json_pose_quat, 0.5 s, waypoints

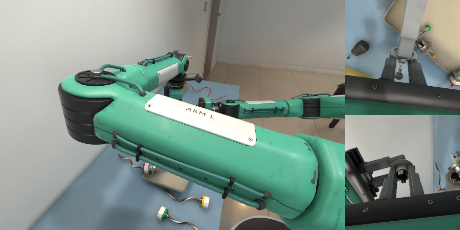R 602 261 935, 38 92 1, -9 4 -100, 20. L 613 285 937, 1 1 -100, -93 38 0, 20. Camera 102 514 1353, 73 -30 -62, -39 -92 -1
{"right": {"position": [0.602, 0.261, 0.935], "rotation": [0.701, -0.684, 0.170, -0.105], "gripper": 0.020}, "left": {"position": [0.613, 0.285, 0.937], "rotation": [0.005, -0.558, 0.829, 0.001], "gripper": 0.020}}

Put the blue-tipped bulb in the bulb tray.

{"right": {"position": [0.602, 0.260, 0.935], "rotation": [0.698, -0.687, 0.170, -0.106], "gripper": 0.000}, "left": {"position": [0.613, 0.285, 0.939], "rotation": [0.003, -0.559, 0.829, -0.003], "gripper": 0.036}}
